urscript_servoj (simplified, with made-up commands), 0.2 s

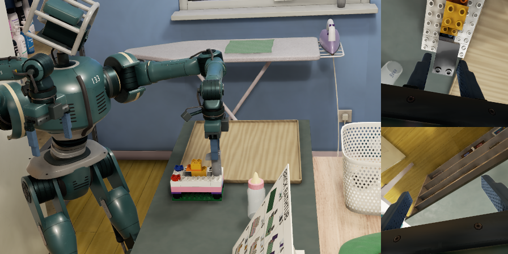R joints -31 139 51 93 130 -94 18, 433 -250 326, 1 0 -100, -35 94 -1, 110. L joints 101 44 -97 88 -82 92 -93, 514 238 149, 0 0 -100, -69 72 0, 41. Torso joints 368. Base. Camera 1776 -778 945, -74 54 -40, 62 78 -7
right: servoj([-0.5490, 2.4217, 0.8819, 1.6283, 2.2685, -1.6328, 0.3110])
right: rq_move(0)
left: servoj([1.7703, 0.7663, -1.6866, 1.5283, -1.4267, 1.5993, -1.6174])
left: rq_move(160)
set_torso([0.368])
set_base([0.000, 0.000, 0.0000])

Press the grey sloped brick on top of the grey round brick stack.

right: servoj([-0.5490, 2.4212, 0.8815, 1.6295, 2.2680, -1.6319, 0.3114])
left: servoj([1.7799, 0.7647, -1.6811, 1.5247, -1.4204, 1.6119, -1.6183])
